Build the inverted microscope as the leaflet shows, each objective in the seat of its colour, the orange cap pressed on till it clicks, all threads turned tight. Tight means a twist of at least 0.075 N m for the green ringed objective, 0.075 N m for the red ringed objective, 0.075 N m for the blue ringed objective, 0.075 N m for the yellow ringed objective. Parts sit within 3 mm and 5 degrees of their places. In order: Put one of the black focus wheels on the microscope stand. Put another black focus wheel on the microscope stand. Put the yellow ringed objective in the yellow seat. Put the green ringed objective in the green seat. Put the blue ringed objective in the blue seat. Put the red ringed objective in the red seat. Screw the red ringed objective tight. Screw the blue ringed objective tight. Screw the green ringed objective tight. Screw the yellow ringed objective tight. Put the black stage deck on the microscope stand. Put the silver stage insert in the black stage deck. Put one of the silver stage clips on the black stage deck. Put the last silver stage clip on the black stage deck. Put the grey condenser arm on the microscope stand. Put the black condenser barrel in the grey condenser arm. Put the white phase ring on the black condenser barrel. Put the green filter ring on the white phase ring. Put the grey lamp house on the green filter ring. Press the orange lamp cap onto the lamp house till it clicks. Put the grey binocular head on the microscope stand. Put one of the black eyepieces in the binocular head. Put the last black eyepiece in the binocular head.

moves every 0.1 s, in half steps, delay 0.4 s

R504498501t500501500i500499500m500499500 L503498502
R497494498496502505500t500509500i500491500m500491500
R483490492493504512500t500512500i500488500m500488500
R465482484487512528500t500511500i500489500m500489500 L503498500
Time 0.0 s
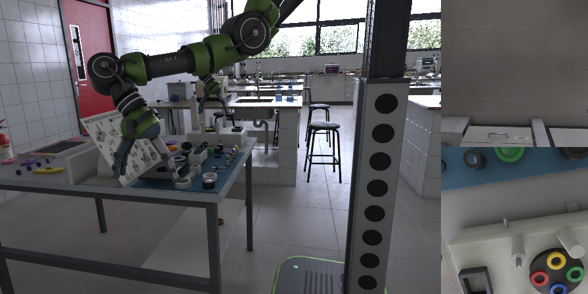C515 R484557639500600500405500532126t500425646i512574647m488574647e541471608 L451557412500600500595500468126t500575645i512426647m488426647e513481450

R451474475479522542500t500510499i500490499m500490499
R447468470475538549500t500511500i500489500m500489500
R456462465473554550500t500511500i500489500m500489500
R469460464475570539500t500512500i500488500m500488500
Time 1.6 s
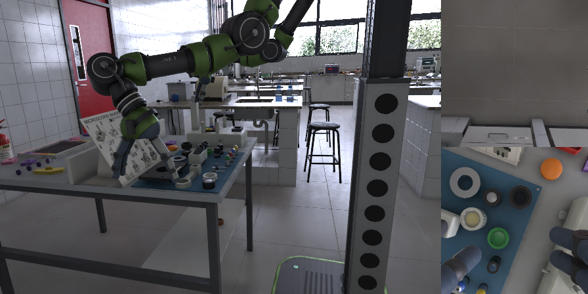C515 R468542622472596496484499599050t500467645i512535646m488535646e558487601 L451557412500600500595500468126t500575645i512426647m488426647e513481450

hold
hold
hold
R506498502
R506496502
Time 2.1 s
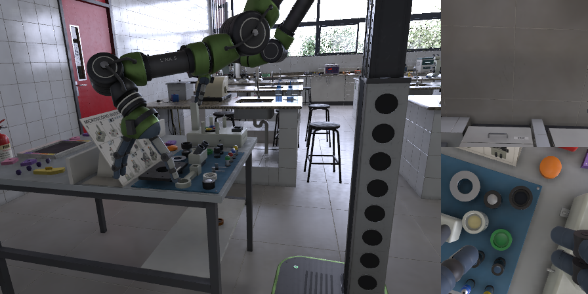C515 R468542622472596496486500599064t500459645i512540647m488540647e558487600 L451557412500600500595500468126t500575645i512426647m488426647e513481450

hold
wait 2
R503500502
R504506501e495504504 L503504502e497504500
R504516501e495514504 L503516502e497516500
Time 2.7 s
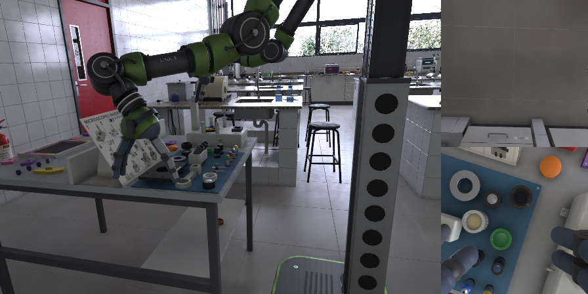C515 R468541622472596496486500599064t500459645i512540647m488540647e558487600 L451557412500600500595500468126t500575645i512426647m488426647e513481450

R503530500e494528501 L504530501e497530500
R502544501e493540502 L503544500e496540499
R502558501e493548502 L503556500e494546498
R502564501e493550502 L502562501e494548498
R503560500e496552502 L502558501e494550498
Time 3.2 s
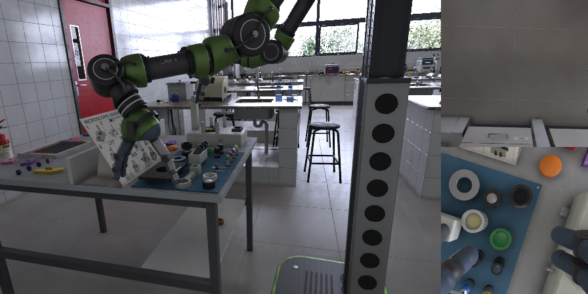C515 R468544622472596496486500599064t500459645i512540647m488540647e558489600 L451559412500600500595500468126t500575645i512426647m488426647e513483450

R503556500500500500500e496552502 L502554501e496552499
R504552501e496552502 L502552501e497554500
R504554501e496552502 L504552501e497554500
R503554502e496552502 L504554501e496552499
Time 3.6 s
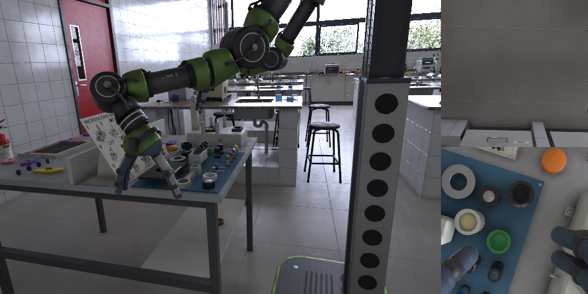C515 R468554622472596496486500599064t500459645i512540647m488540647e558497600 L451569412500600500595500468126t500575645i512426647m488426647e512491449

R502552501e496552502 L502552501e497552500
R502556501e496552502 L502554501e496552499
R503552500e496552502 L502552501e497552500
R503552500e496552502 L502552501e497552500
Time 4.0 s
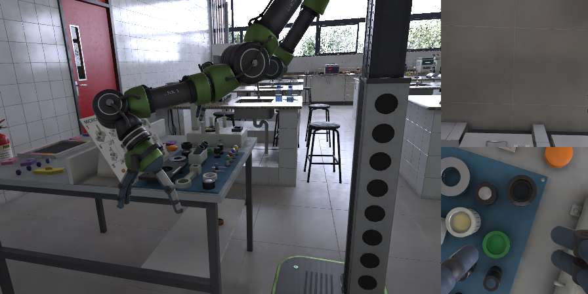C515 R468563622472596496486500599064t500459645i512540647m488540647e558506600 L452578412500600500595500468126t500575645i512426647m488426647e513500449

R503554500e496552502 L503552500e497552500
R503554500e496552502 L503552500e496552499
R503554500e496552502 L503552500e497552500
R502552501e496552502 L502550501e497552500
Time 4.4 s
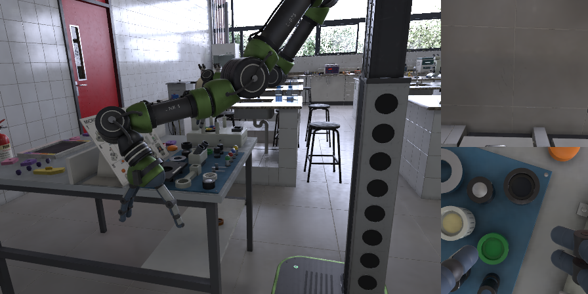C515 R468572622472596496486500599064t500459645i512540647m488540647e558515600 L451587412500600500595500468126t500575645i512426647m488426647e512509449

R503550502e496552502 L502550501e497554500
R503546502e496554502 L503544502e499556502
R503536502e496548502 L503536502e502552501
R503522500e496532502 L503522502e502534501
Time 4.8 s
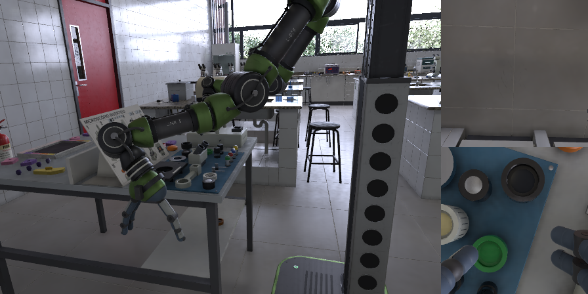C515 R468581622472596496486500599064t500459645i512540647m488540647e558524600 L451596412500600500595500468126t500575645i512426647m488426647e512518449

hold
L503502500
hold
hold
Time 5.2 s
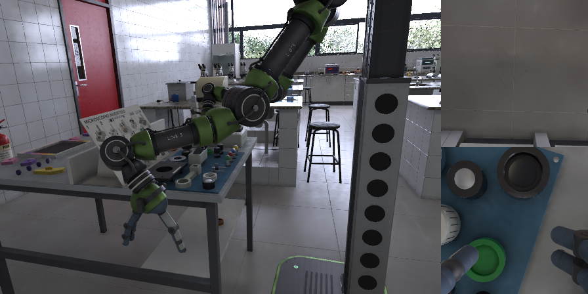C515 R468587622472596496486500599064t500459645i512540647m488540647e558533601 L451603412500600500595500468126t500575645i512426647m488426647e513527450

hold
hold
R498496496500508503500
R493492490499520504500
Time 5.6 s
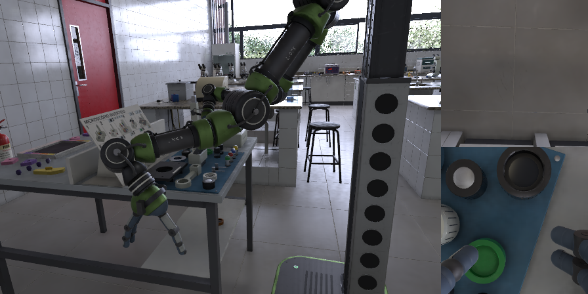C515 R468588622472596496486500599064t500459645i512540647m488540647e558533600 L451603412500600500595500468126t500575645i512426647m488426647e513527450

R484488478500538510500
R474484468501556516500
R466486459501570518500
R461490453504578521500
R457496450506580522500
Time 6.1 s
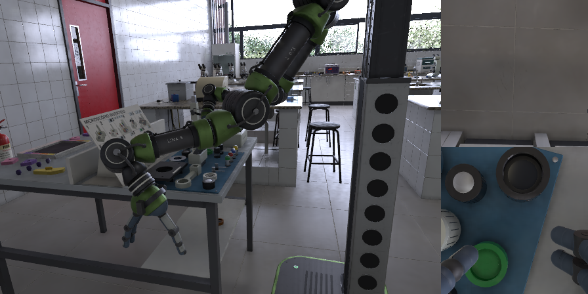C515 R467587621470595499495500600064t500459645i512540647m488540647e560535599 L451603412500600500595500468126t500575645i512426647m488426647e513527449

R457504450509580522500
R461510453510576520500
R464516458510570517500
R469518464511560516500
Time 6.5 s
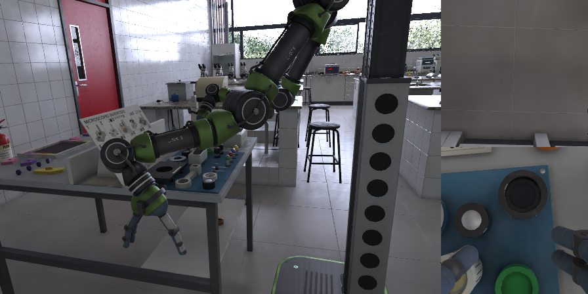C515 R460585614463592515536499593064t500459645i512540647m488540647e568540590 L451603412500600500595500468126t500575645i512426647m488426647e513527449

R474518471509550512500
R481516478507536510500
R488510486504524508500
R496506492504514505500
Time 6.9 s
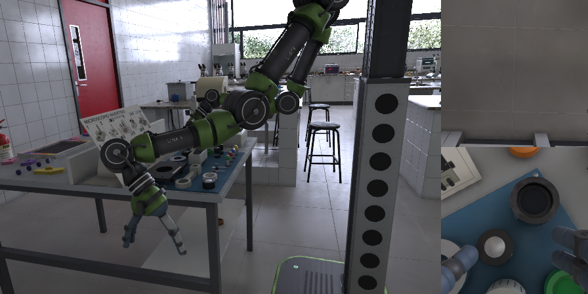C515 R454588608466587535570499571064t500459645i512540647m488540647e570542583 L451603412500600500595500468126t500575645i512426647m488426647e513527450

hold
R501500498
hold
hold
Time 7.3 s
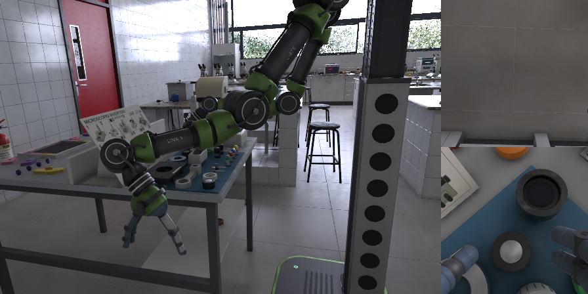C515 R451590605469584544581500558064t500459645i512540647m488540647e569542580 L451603412500600500595500468126t500575645i512426647m488426647e513527450

hold
R499518502t500505500i500495500m500495500
R494536501
R494550501t500505500i500495500m500495500
R497550500t500505500i500495500m500495500
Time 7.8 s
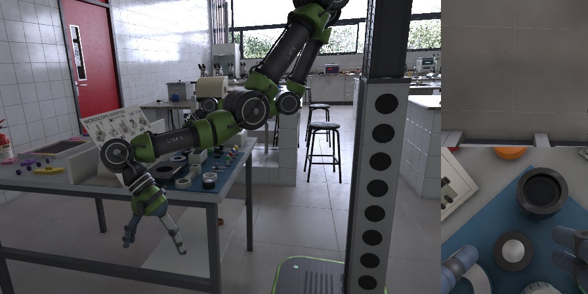C515 R451590604469584545582500557064t500459645i512540647m488540647e569542580 L451603412500600500595500468126t500575645i512426647m488426647e513527450

R500542500t500505500i500495500m500495500
R503532500t500505500i500495500m500495500
R503520500t500505500i500495500m500495500
Rt500505500i500495500m500495500
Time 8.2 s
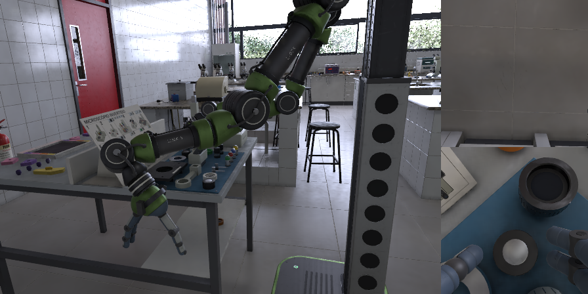C515 R450597604469584545582500557053t500464645i512535647m488535647e567541580 L451603412500600500595500468126t500575645i512426647m488426647e513527450

R503504502t500505500i500495500m500495500
Rt500501500i500499500m500495500
Rm500499500
Rt500510497i500492498m500493498
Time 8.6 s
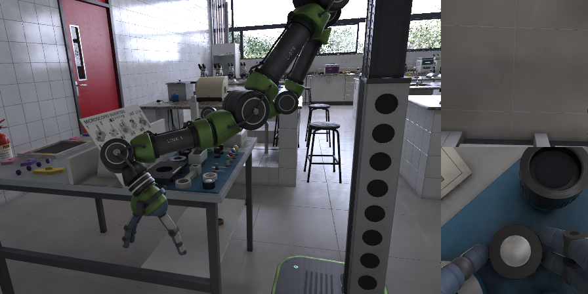C515 R450601604469584545582500557042t500470645i512529647m488529647e567541580 L451603412500600500595500468126t500575645i512426647m488426647e513527450

Rt500521493i500484496m500486496
Rt500528489i500479493m500480493
R503494500498500499500
R504484501498502499500t500525491i500478493m500479493
R512462504494504498500
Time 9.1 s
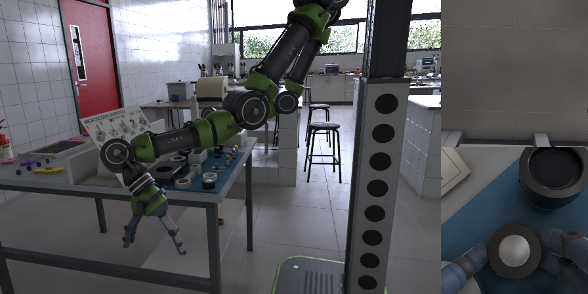C515 R450601604469584545582500557038t500472645i512528646m488527646e567541580 L451603412500600500595500468126t500575645i512426647m488426647e513527450

R524432511491508496500
R542410521485514494500
R561398536477520490500
R580406550472526491500
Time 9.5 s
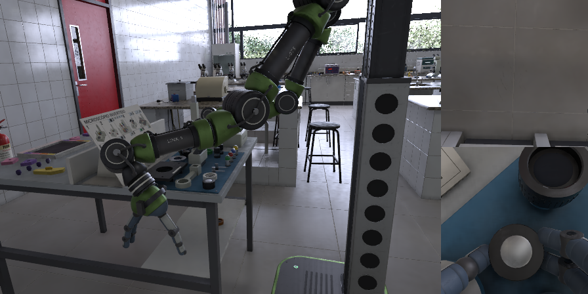C515 R450600604469584544582500557036t500474644i512528646m488526646e567541580 L451603412500600500595500468126t500575645i512426647m488426647e513527450

R596424562466530489500
R602448567466532489500
R601472566464530491500
R585488557470526493500
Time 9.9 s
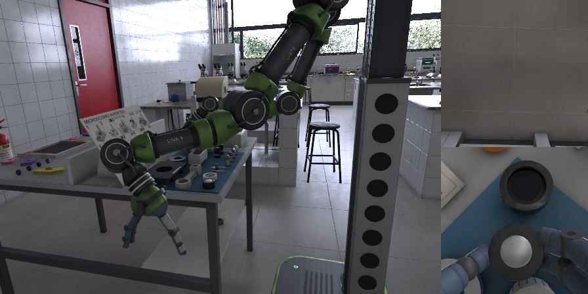C515 R457587608476589538586502550036t500474644i512528646m488526646e572543582 L451603412500600500595500468126t500575645i512426647m488426647e513527450

R563500543478520496500
R538502526487512498500
R520504513
hold
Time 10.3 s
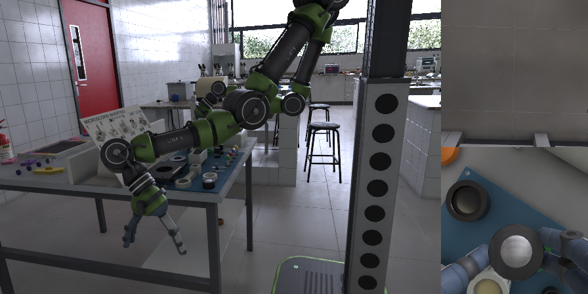C515 R473579617486596523594506534036t500474644i512528646m488526646e579544585 L451603412500600500595500468126t500575645i512426647m488426647e513527449

hold
hold
B499497503
B498490510
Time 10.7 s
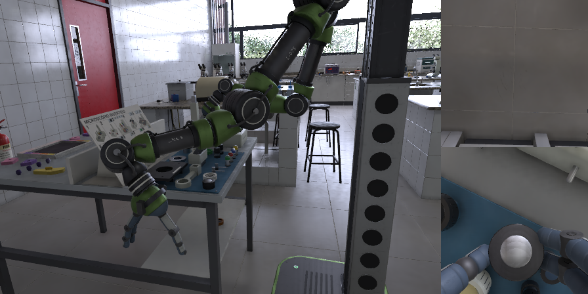C515 R479579622488598517596507527036t500474644i512528646m488526646e581545585 L451603412500600500595500468126t500575645i512426647m488426647e513527449

B496479522
B494468533
B492457544
B491448552
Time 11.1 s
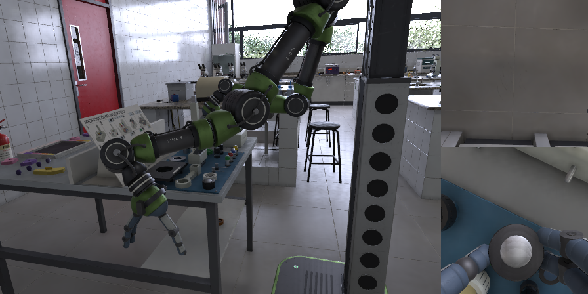C515 R479579621488598517596507528036t500474644i512528646m488526646e581545586 L452604412500600500595500469126t500575645i512426647m488426647e514527450

B491442560
B491437564
B490435568
B490434569
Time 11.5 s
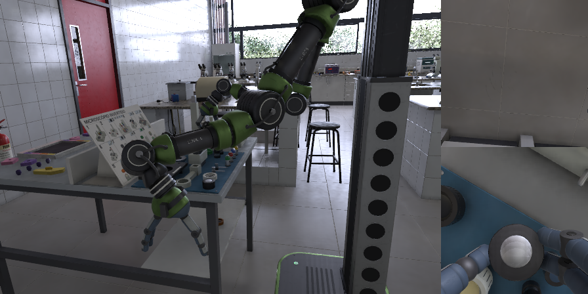C515 R476579621487598515592507538036t500474644i512528646m488526646e581545598 L472604410500600500598500479126t500575645i512426647m488426647e532528455

B490435568
B491437564
B491443559
B492450552
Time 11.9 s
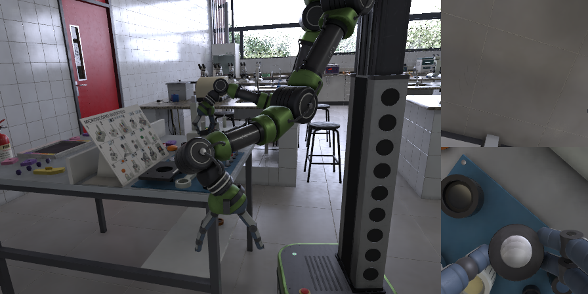C515 R470579619484598512583507555036t500474644i512528646m488526646e577545617 L507603411500600500600500498126t500575645i512426647m488426647e557527467

B493459543
B494468533
Rt500523492 B496479522
B498491510
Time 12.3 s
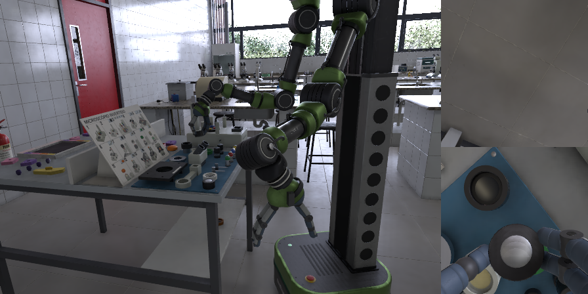C515 R465579617482598509571507570036t500474644i512528646m488526646e570545634 L540603419500600500599500517126t500575645i512426647m488426647e577527482

hold
hold
hold
hold
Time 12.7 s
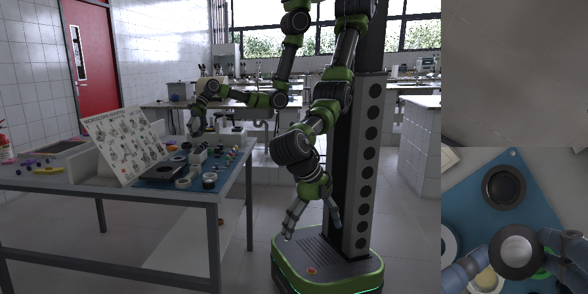C515 R462579615481598507565507576036t500474644i512528646m488526646e567545640 L554603425500600500597500525126t500575645i512426647m488426647e585527489

hold
hold
hold
hold
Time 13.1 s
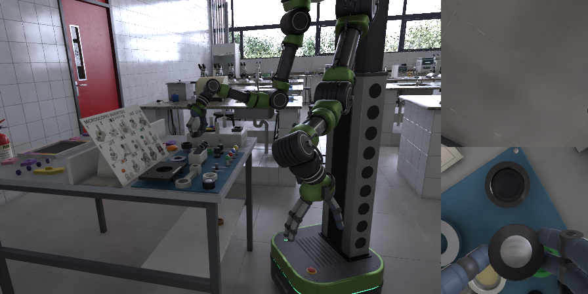C515 R462579614481598508565507576036t500474644i512528646m488526646e567545640 L554604424500600500597500525126t500575645i512426647m488426647e585527489

R510486513495504496500
R522470531489510492500
R541446561480520487500
R558428589472528481500
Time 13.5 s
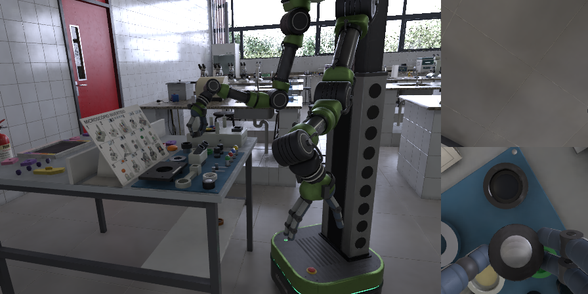C515 R462579615481598507565507576036t500474644i512528646m488526646e567545640 L554603424500600500597500525126t500575645i512426647m488426647e585527489

R576418612464532478500
R588418626461534478500
R595428637458536479500
R600442643458536479500
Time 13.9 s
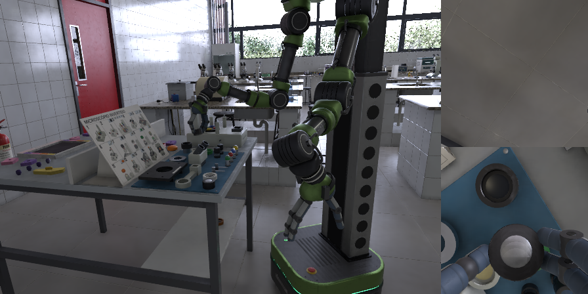C515 R466574620486599502570509571036t500474644i512528646m488526646e569545642 L554603424500600500597500525126t500575645i512426647m488426647e585527489

R601464649457536480500
R603484653458534483500
R602506654457534487500
R602524654457534490500
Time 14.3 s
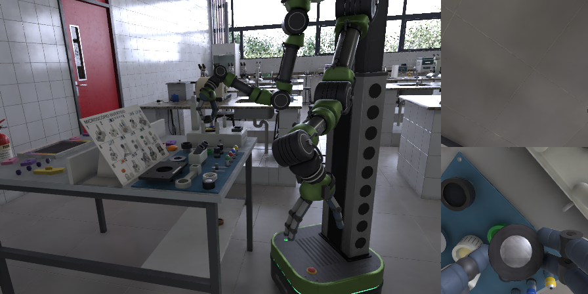C515 R480561639495598481584514553036t500474644i512528646m488526646e575547647 L554603424500600500597500525126t500575645i512426647m488426647e585527489

R597540653456534492500
R591554651455534493500
R575574649455534493500
R557592643455534496500
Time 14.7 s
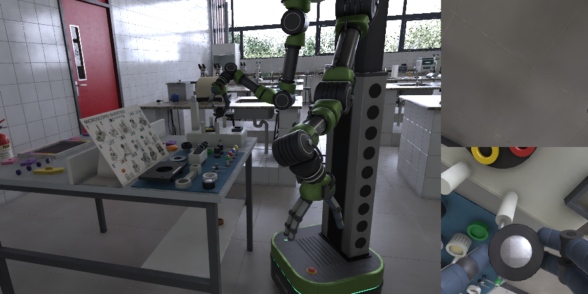C515 R497559663497591458593517532036t500474644i512528646m488526646e582547650 L554603424500600500597500525126t500575645i512426647m488426647e585527489

R528614632457534497500
R506630615456534499500
R485632586459532501500
R477624558463528502500
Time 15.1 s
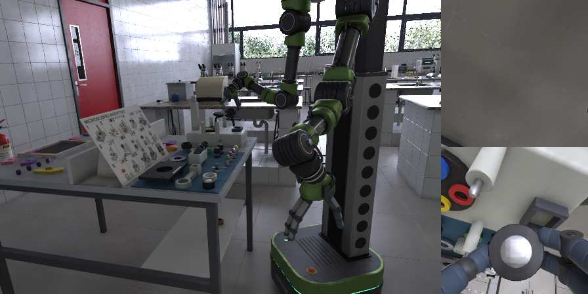C515 R510568686490578438598519508036t500474644i512528646m488526646e582547656 L554603424500600500597500525126t500575645i512426647m488426647e585527489

R477594530472522501500
R483564512482516501500
R490532503t500523493i500477492
R497514500497504500500
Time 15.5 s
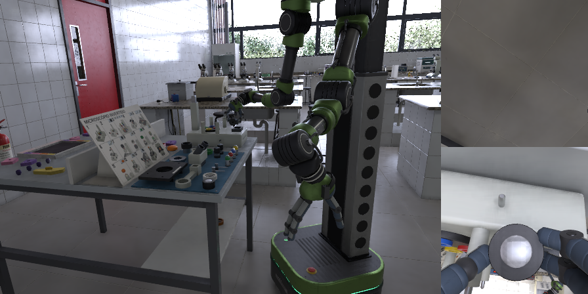C515 R511587703477560423597519486036t500474644i512528646m488526646e578544669 L554603424500600500597500525126t500575645i512426647m488426647e585527489

hold
hold
hold
hold
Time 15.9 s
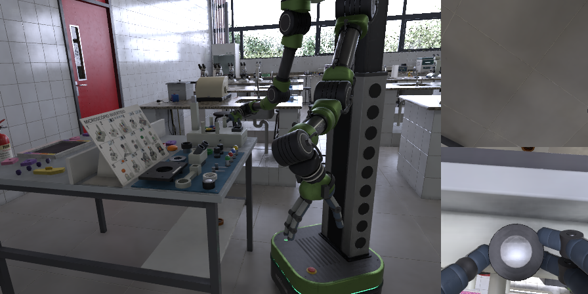C515 R508597706470551419595517476036t500473644i512527646m488526646e576542674 L554603424500600500597500525126t500575645i512426647m488426647e585527489

hold
R501500498
R500500497
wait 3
R503498500
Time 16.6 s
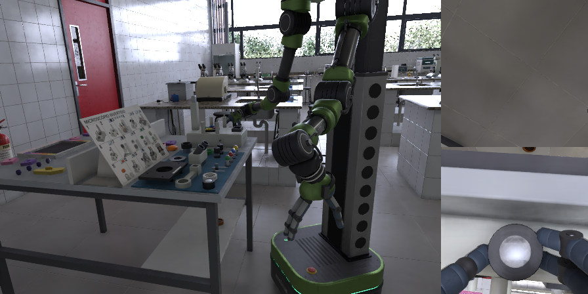C515 R508598706470551419595517476036t500473645i512527646m488526646e576542674 L554603424500600500597500525126t500575645i512426647m488426647e585527489

R504498495497500500500
R502498491
R500498487497498500500
R498498486
R498498486
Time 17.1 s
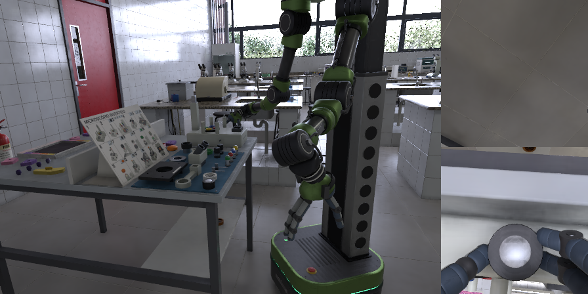C515 R507598705470551419595517476036t500473645i512527646m488526646e576542673 L554603424500600500597500525126t500575645i512426647m488426647e585527489

R500498487499500502500
R500498487
R500498487
R498498489
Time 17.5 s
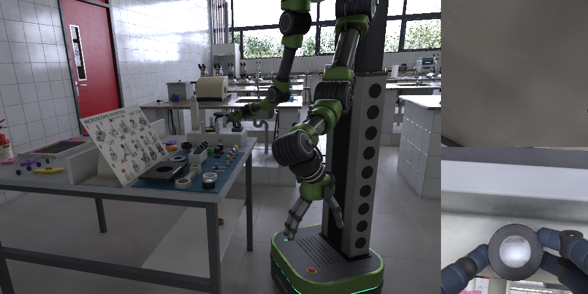C515 R507597703471550418596517476036t500473645i512527646m488526646e576542672 L554603424500600500597500525126t500575645i512426647m488426647e585527489

R497498488
R497500488
R498500486
R498498486
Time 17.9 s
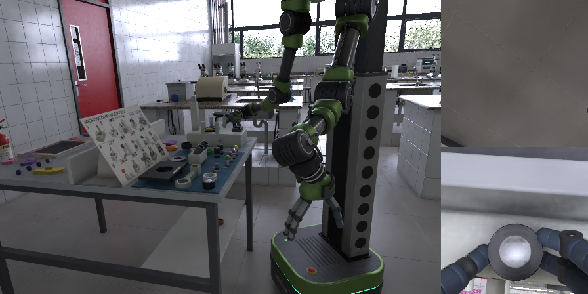C515 R507597701470549418595518476036t500473645i512527646m488526646e577543670 L554603424500600500597500525126t500575645i512426647m488426647e585527489

R498498486
hold
hold
R501498496
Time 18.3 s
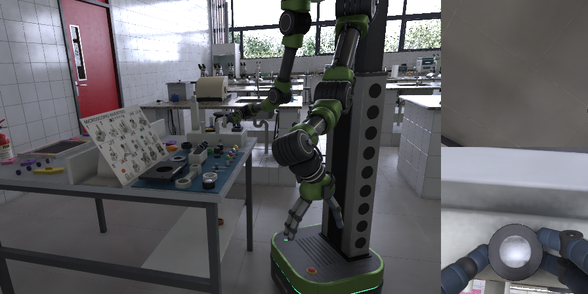C515 R506597699470549418595518476036t500473645i512527646m488526646e577544669 L554603424500600500597500525126t500575645i512426647m488426647e585527489

hold
hold
hold
R503498500
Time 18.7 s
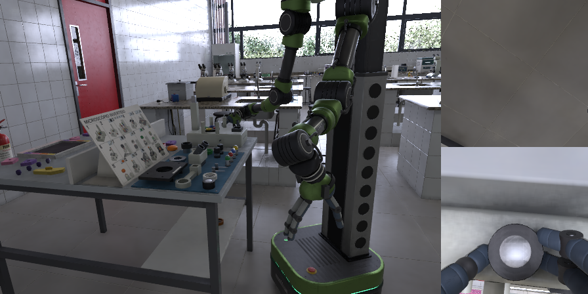C515 R506597698470549418595518476036t500473645i512527646m488526646e578544668 L554603425500600500597500525126t500575645i512426647m488426647e585527489

hold
hold
R501498498
R503498500
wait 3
R501498498t500517495i500485496m500486496
Rt500505499i500495499m500496499
R501500496t500499500i500501500m500501500
Rt500498500i500502500m500502500
Rt500497500i500503500m500503500
Rt500496500i500504500m500505500
Rt500488500i500511500m500513500
Ri500509500m500516500
Rm500516500
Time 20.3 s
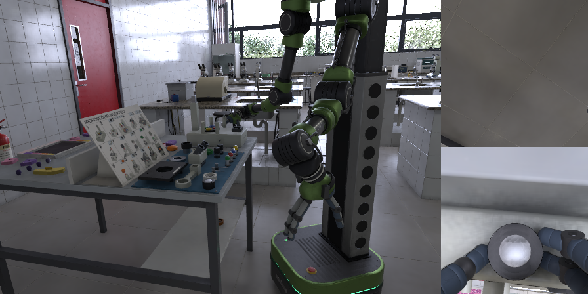C515 R506597698470549418595518476040t500471645i512529646m488528646e578544667 L554603424500600500597500525126t500575645i512426647m488426647e585527489

Ri500503500m500511500
R502498501m500507500
R502498504m500503500
R501498508m500501500
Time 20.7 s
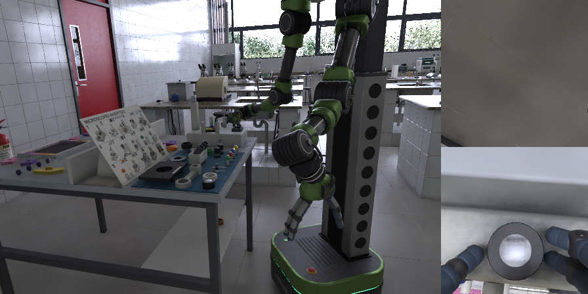C515 R506597697470549418595518476061t500461645i512538646m488539646e578544667 L554603424500600500597500525126t500575645i512426647m488426647e585527489

R503498520t500500501m500495501
R499492534501496498500m500494500
R477480550506490495500
R445464559513480492500m500496500
